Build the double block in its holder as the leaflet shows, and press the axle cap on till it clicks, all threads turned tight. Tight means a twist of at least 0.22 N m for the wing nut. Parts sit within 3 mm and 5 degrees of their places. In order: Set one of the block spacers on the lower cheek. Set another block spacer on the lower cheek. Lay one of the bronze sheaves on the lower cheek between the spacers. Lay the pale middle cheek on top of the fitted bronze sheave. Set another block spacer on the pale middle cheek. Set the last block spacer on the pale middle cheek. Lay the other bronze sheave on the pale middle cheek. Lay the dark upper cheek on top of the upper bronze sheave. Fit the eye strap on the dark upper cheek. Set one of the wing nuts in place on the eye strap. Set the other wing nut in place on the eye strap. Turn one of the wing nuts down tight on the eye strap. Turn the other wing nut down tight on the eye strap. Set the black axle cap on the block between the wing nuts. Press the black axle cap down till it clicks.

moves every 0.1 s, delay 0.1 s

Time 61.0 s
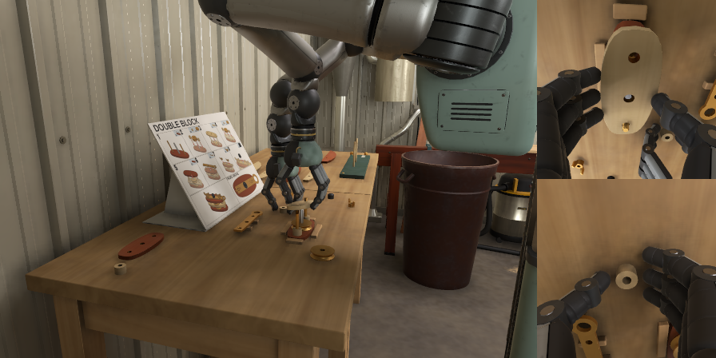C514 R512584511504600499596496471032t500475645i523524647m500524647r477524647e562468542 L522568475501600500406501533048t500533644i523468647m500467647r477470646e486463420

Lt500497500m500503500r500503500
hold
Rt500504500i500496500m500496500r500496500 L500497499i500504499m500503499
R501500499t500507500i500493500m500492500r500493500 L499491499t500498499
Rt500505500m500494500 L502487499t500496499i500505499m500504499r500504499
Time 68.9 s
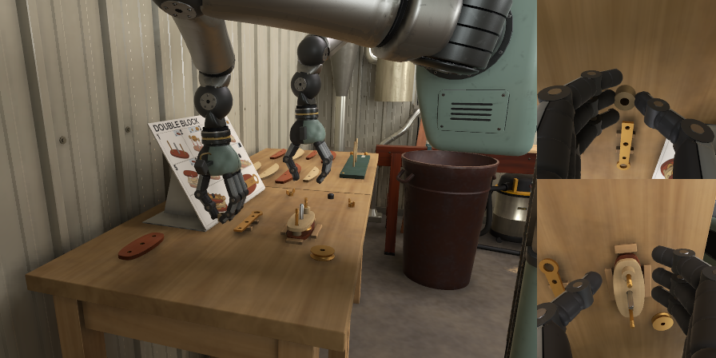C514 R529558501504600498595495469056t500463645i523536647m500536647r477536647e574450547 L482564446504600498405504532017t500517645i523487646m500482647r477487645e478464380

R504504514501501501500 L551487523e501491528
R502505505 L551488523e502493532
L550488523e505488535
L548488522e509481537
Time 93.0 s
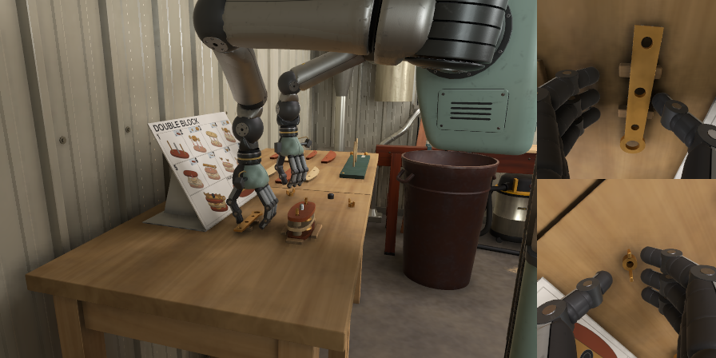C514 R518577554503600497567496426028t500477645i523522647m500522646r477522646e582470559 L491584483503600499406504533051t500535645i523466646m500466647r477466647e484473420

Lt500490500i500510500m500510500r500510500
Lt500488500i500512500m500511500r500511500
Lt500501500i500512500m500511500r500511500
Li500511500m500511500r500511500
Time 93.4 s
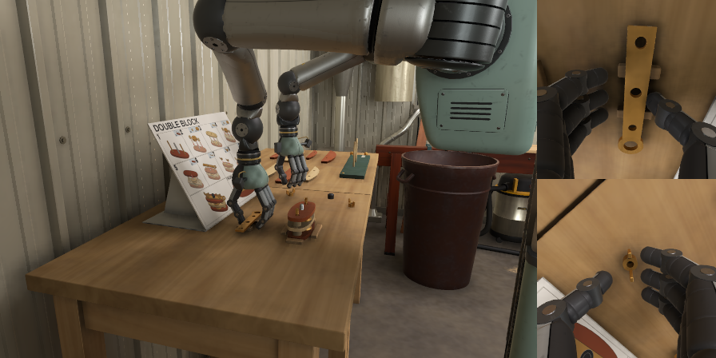C514 R518577554503600497567496426028t500477645i523522647m500522646r477522646e582470559 L490584483503600499406504533030t500526645i523477647m500477647r477477647e484473420

Lt500495499i500500499m500501500r500501500
Lt500488498i500500499m500501499r500501499
Lt500483496i500502499m500502498r500502498
Lt500486496i500504499m500504498r500504498
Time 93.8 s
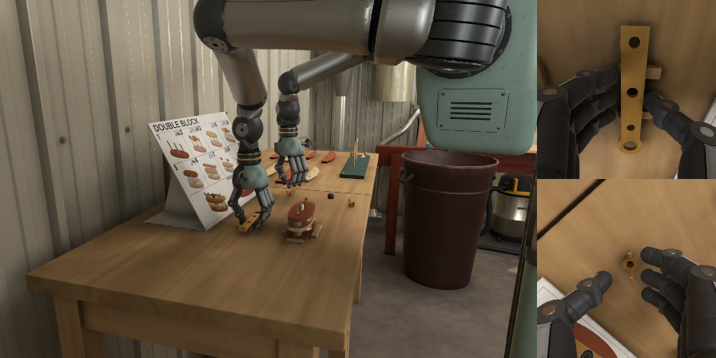C514 R518577554503600497567496426028t500477645i523522647m500522646r477522646e582470559 L491584483503600499406504533021t500522644i523482646m500483646r477483646e484473420

Lt500489496i500506498m500505498r500505498
Lt500490497i500507498m500507498
hold
Lm500506498
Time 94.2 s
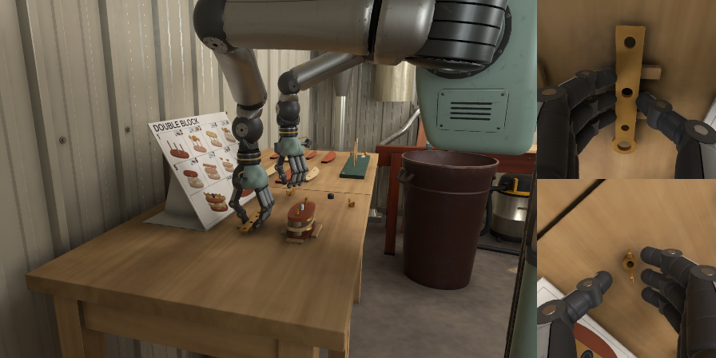C514 R518577554503600497567496426028t500477645i523522647m500522646r477522646e582470559 L491584483503600499406504533017t500518644i523482646m500483646r477484646e484473420

hold
hold
L501490499
L503480498
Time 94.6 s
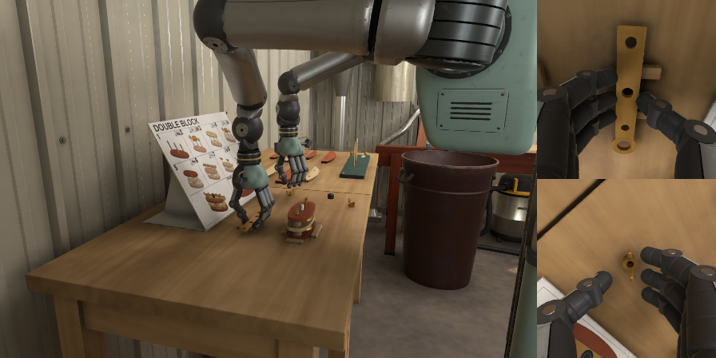C514 R518578554503600497567496426028t500477645i523522647m500522646r477522646e582470559 L491583483503600499406504533017t500519644i523483646m500483646r477484646e484472419

L510470497e501480496
L520464495
L532465493
L543472491
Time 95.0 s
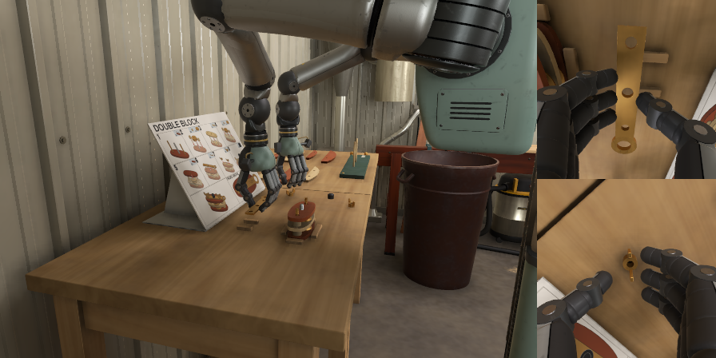C514 R518577554503600497567496426028t500477645i523522647m500522646r477522646e582470559 L499569481503600499406503533017t500519644i523483646m500483646r477484646e484463416

L548477490
L549480489
L547483490e506490508
L540487491e507492510
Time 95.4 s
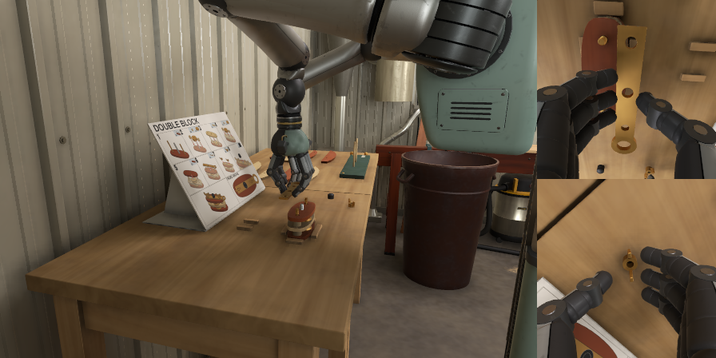C514 R518577554503600497567495426028t500477645i523522647m500522646r477522646e582470559 L520560477503600499405503533017t500519644i523483646m500483646r477484646e486458418

L530494493e505497509
L520500496
L510501497
hold
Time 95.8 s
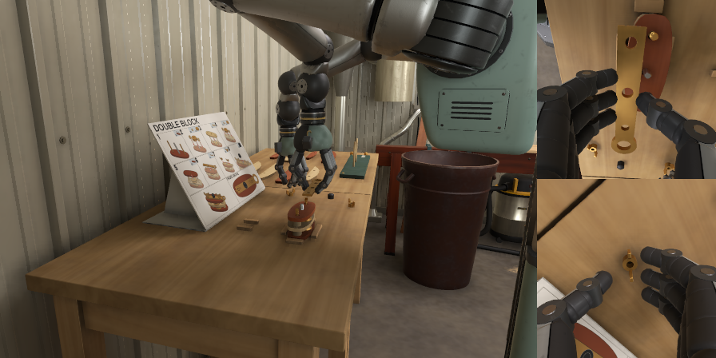C514 R518577554503600497567496426028t500477645i523522647m500522646r477522646e582470559 L529559475503600499405503533017t500519644i523483646m500483646r477484646e488458421

hold
hold
R502506497500499501500 L494505501
R503513495 L487511503500501500500
R503516496 L485514504
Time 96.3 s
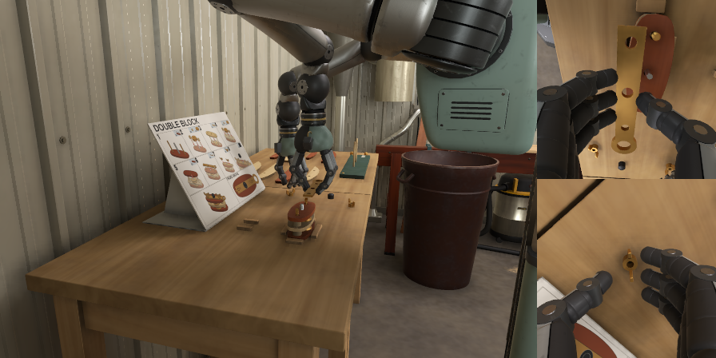C514 R519580554503600497568496427028t500477645i523522647m500522646r477522646e582472559 L527561476503600499406503533017t500519644i523483646m500483646r477484646e487459421

R500514498 L486514503501501500500
R501508499 L492513501
R501502498 L498511499
R501499499500500500500 L501509498
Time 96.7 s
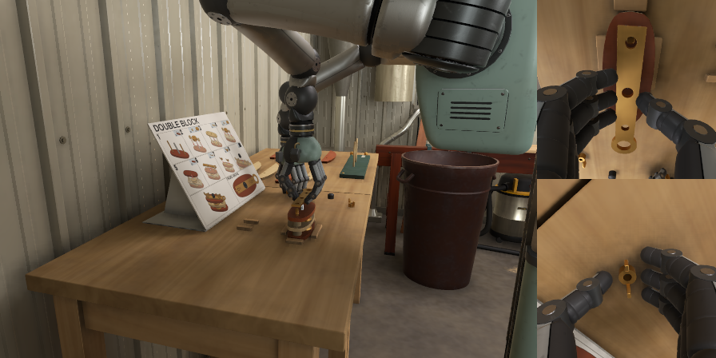C514 R519585553503600497568496427028t500477645i523522647m500522646r477522646e582474559 L522568477503600499406504534017t500519644i523483646m500483646r477484646e486463421

R501499499 L501508499
hold
hold
hold
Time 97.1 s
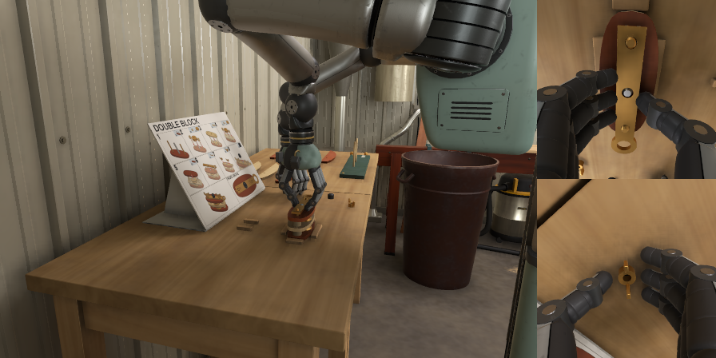C514 R519585553503600497568496427028t500477645i523522647m500522646r477522646e581474559 L522571477503600499406503534017t500519644i523483646m500483646r477484646e486465422

Rt500499500
Rt500502500i500497500m500499500r500499500 L501499498t500492498i500504499m500504499r500503500
Rt500505500i500494500m500495500r500495500 L501500499t500497499i500501500m500501500r500501500
R501500499t500509500m500492500r500492500 L500501499t500501500i500499500m500499500r500500499
Rt500505500i500494499m500490500r500490500 L500499499r500500499
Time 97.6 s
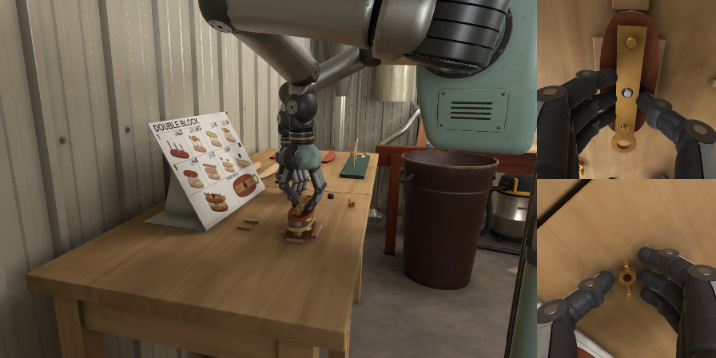C514 R519585553503600497568496427022t500479645i523519647m500519646r477520647e581474559 L522571477503600499406503534018t500519644i523482646m500483646r477483646e486465422

Rt500505500i500494500m500495500r500495500 L500497499t500501500i500499500m500499500r500499500
Rt500501500i500499500m500500499r500501500 L501488499t500501500i500499500r500498500
Rt500505498i500499499m500499499r500501499 L500480495t500506500i500495500m500494500r500494501
Rt500506498i500499499m500497499r500499499 L495478480t500509500i500491500m500491500r500490500
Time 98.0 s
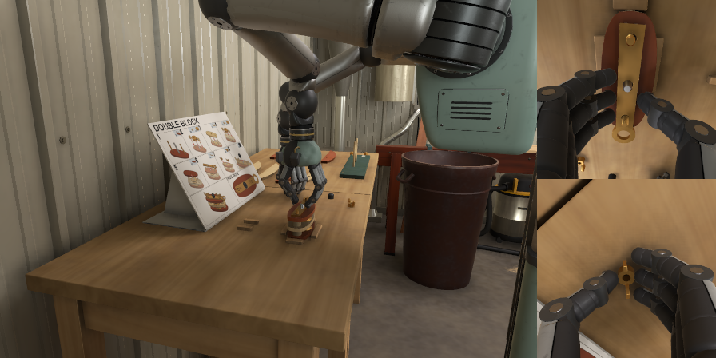C514 R519585553503600497568496427016t500483645i523514647m500516647r477514646e581474559 L522566477503600499406503534023t500521644i523480646m500481646r477481646e486462420

R501500498t500505498 L489479462t500512501i500489501m500488501r500488501e491482463
Rm500495499 L486485448t500513500i500488500m500488500r500487500
L484490442t500512500i500488500m500488500r500488500
L483492440499499500500r500492500
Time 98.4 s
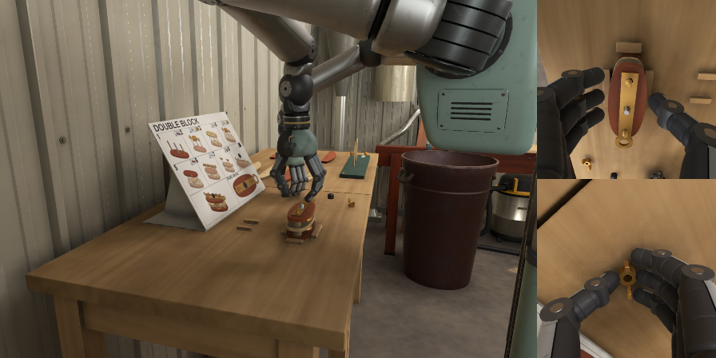C514 R519585553503600497568496427014t500484644i523513646m500516647r477513646e581475559 L516559457503600500406503534050t500535645i523467646m500467647r477466646e481457399

L483492441t500505500
L485493445e501499438
L486496450e505501443
L490503464
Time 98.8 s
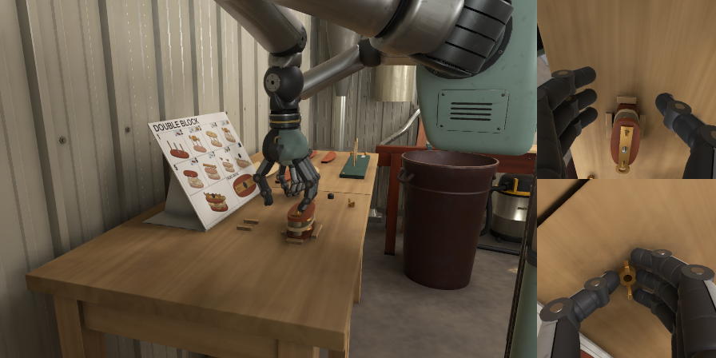C514 R519585553503600497568496427014t500485644i523513646m500516647r477513646e581475559 L509557432503600499406503533059t500539645i523462646m500462646r477463646e481457371

L494508478499499500500
L498506490
hold
hold
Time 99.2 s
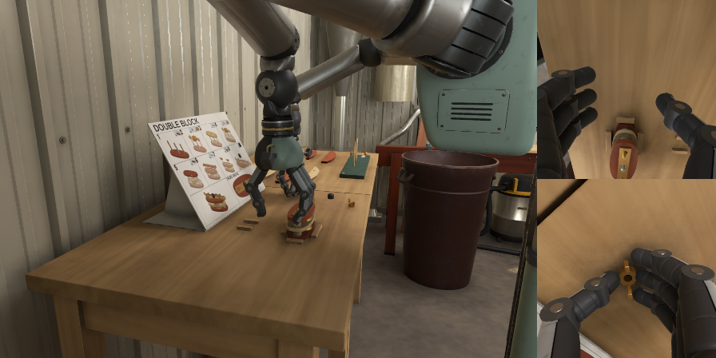C514 R519585553503600497568496427014t500485644i523513646m500517647r477513646e581475559 L507559426504600499405504532059t500539645i523462646m500462646r477463646e481459364

hold
hold
hold
hold
